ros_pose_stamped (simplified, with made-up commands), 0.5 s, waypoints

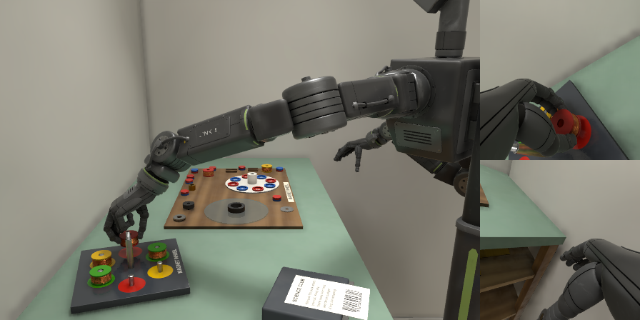R 431 -146 13, 20 29 -93, 98 -5 20, 81, tips 13 -10 103, 18 89 104, 3 90 105, -11 90 102, -24 88 86. L 322 744 54, 1 0 -100, -39 -92 -1, 28, tips 13 -19 104, 20 -60 105, 5 -61 105, -9 -36 47, -19 -35 43. Base. Camera -411 1044 430, 75 -61 -27, -63 -77 -1
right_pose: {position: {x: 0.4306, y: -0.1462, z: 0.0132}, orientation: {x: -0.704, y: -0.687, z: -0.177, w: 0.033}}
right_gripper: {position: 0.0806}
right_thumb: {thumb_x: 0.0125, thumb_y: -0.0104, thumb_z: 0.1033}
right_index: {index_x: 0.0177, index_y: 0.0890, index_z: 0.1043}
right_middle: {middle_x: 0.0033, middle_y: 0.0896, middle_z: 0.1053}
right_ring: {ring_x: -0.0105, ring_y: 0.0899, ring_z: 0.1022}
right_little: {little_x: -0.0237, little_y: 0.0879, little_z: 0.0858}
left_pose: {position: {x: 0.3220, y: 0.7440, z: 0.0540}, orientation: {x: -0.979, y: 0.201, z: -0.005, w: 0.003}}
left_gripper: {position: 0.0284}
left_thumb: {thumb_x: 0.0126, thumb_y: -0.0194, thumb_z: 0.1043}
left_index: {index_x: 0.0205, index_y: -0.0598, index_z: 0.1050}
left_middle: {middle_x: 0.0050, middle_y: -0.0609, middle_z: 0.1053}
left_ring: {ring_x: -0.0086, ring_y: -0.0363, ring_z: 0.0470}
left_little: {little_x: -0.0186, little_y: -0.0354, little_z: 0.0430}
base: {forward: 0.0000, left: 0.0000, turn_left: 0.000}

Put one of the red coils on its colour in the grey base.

right_pose: {position: {x: 0.4305, y: -0.1464, z: 0.0133}, orientation: {x: -0.703, y: -0.687, z: -0.178, w: 0.033}}
left_pose: {position: {x: 0.3217, y: 0.7445, z: 0.0395}, orientation: {x: -0.979, y: 0.202, z: -0.005, w: 0.004}}
left_gripper: {position: 0.0136}
left_thumb: {thumb_x: 0.0143, thumb_y: -0.0410, thumb_z: 0.0978}
left_index: {index_x: 0.0186, index_y: -0.0495, index_z: 0.1026}
left_middle: {middle_x: 0.0049, middle_y: -0.0494, middle_z: 0.1012}
left_ring: {ring_x: -0.0087, ring_y: -0.0365, ring_z: 0.0468}
left_little: {little_x: -0.0182, little_y: -0.0350, little_z: 0.0429}
